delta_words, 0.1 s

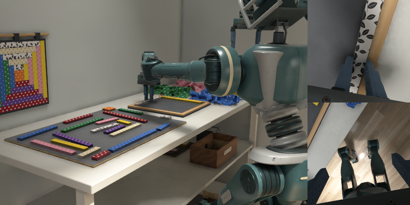R 416 108 1643, 0 100 0, 97 0 26, 110. L -21 391 1791, 0 100 0, -84 0 54, 21. Base. Camera 419, 0 22 97, 100 -1 0

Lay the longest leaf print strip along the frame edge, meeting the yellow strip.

R right 0 L down 1 away 2 tipaway 0 close 5
